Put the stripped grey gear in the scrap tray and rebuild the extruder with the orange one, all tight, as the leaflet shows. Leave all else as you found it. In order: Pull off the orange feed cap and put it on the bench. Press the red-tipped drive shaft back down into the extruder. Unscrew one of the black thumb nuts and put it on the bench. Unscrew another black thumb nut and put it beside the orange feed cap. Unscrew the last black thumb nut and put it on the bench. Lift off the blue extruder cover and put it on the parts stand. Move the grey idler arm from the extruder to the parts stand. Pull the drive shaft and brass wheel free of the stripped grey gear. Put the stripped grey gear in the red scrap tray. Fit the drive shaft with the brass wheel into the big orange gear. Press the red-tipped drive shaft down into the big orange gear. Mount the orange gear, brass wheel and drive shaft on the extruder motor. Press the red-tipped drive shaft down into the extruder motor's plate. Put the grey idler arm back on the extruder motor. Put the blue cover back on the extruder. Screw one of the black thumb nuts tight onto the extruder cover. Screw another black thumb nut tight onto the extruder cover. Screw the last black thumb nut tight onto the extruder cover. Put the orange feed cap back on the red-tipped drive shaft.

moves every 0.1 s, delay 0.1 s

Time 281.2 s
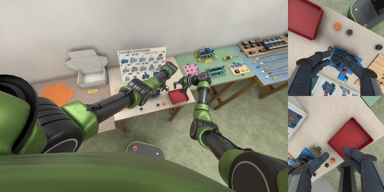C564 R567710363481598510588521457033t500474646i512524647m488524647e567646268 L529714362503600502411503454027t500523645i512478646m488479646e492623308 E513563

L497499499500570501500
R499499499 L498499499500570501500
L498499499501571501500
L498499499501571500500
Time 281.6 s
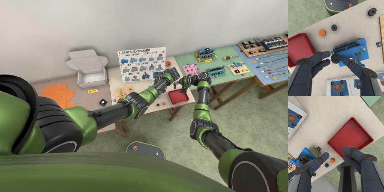C564 R567710363481598510588521457033t500474646i512524647m488524647e567646269 L529714362503600498409503541027t500523645i512478646m488479646e485637294 E513563

L498499499501571500500
L499499499501570500500
L499499499501570500500
L499500499501570500500
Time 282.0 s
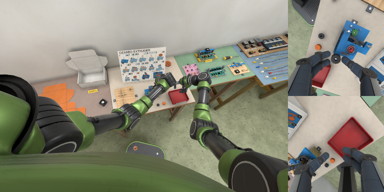C564 R567710363481598510588521457033t500474646i512524647m488524647e567646269 L529714362501600497466504594027t500523645i512478646m488479646e476646284 E513563

L499500500501569500500
L500500500501567500500t500499500i500502500m500502500
L500500501502551499500t500496500i500504500m500504500
L499500501501531499500i500504500
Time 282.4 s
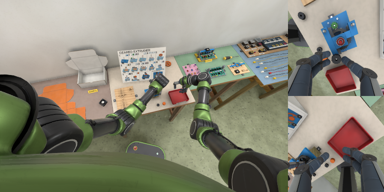C564 R567710363481598510588521457033t500474646i512524647m488524647e567646269 L529714362498600497539504592025t500522645i512479646m488480646e469650280 E513563

L499499501i500504500m500504500
L499499499i500501500m500501500
L499499498500501500500t500490496i500508497m500508497
Lt500482492i500514495m500514495
